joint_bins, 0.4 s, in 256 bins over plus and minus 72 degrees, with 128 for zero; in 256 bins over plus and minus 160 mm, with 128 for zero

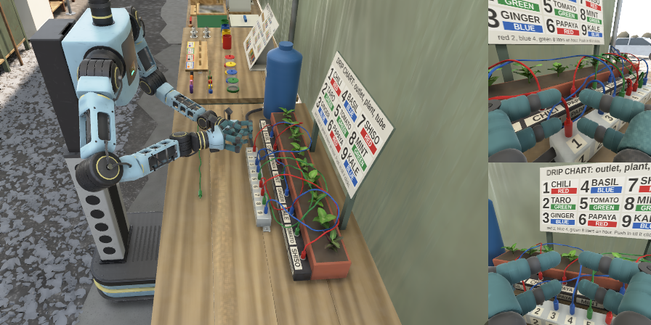R joints -2 60 -41 126 116 40 16, 494 -190 221, 97 24 -1, 24 -97 1, 17, tips 19 -16 109, 19 17 109, -19 17 109, -19 -17 109. L joints 9 10 -42 78 17 13 87, 542 -51 107, 79 -61 2, -61 -79 0, 17, tips 19 17 108, 19 -16 108, -19 -16 108, -19 16 108. Torso joints 790. Base. Camera 371 -1200 926, 10 77 -63, 99 -10 3

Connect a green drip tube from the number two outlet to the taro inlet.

125 155 135 136 140 104 137 37 128 128 128 128 128 128 128 128 128 128 128 128 108 125 141 158 121 102 116 39 128 128 129 128 127 129 128 127 129 128 129 129 128 128 128 128
